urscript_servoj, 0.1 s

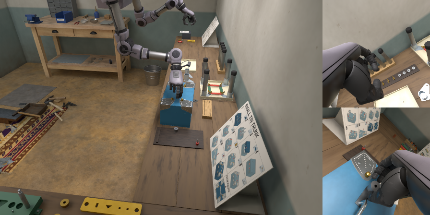R joints 5 -3 79 -39 -80 85, 437 -353 977, -2 1 -100, 18 -98 -1, 29, tips 15 25 124, 22 69 125, 5 69 125, -11 40 66, -27 38 59. L joints 0 27 127 18 -86 20, 461 360 1203, 5 0 -100, -100 -8 -5, 7, tips 15 -31 108, 22 -62 109, 5 -43 74, -11 -40 66, -27 -38 59. Torso joints 716. Base. Camera 493 -1489 1623, -12 83 -55, 99 14 0
servoj([0.0796, -0.0436, 1.3871, -0.6824, -1.3951, 1.4850]) # right
rq_move(178) # right
set_thumb([0.015, 0.025, 0.124]) # right
set_index([0.022, 0.069, 0.125]) # right
set_middle([0.005, 0.069, 0.125]) # right
set_ring([-0.011, 0.040, 0.066]) # right
set_little([-0.027, 0.038, 0.059]) # right
servoj([0.0018, 0.4758, 2.2251, 0.3126, -1.4944, 0.3527]) # left
rq_move(236) # left
set_thumb([0.015, -0.031, 0.108]) # left
set_index([0.022, -0.062, 0.109]) # left
set_middle([0.005, -0.043, 0.074]) # left
set_ring([-0.011, -0.040, 0.066]) # left
set_little([-0.027, -0.038, 0.059]) # left
set_torso([0.716])
set_base([0.000, 0.000, 0.0000])

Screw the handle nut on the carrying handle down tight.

servoj([-0.0422, 0.0045, 1.5374, -0.5509, -1.1433, 1.0688]) # right
rq_move(177) # right
set_index([0.022, 0.068, 0.125]) # right
set_middle([0.005, 0.070, 0.125]) # right
set_ring([-0.011, 0.040, 0.065]) # right
servoj([0.0024, 0.4735, 2.2248, 0.3101, -1.4942, 0.3511]) # left
rq_move(235) # left
set_index([0.022, -0.063, 0.109]) # left
set_middle([0.005, -0.044, 0.074]) # left
set_ring([-0.011, -0.040, 0.065]) # left
set_little([-0.027, -0.038, 0.060]) # left
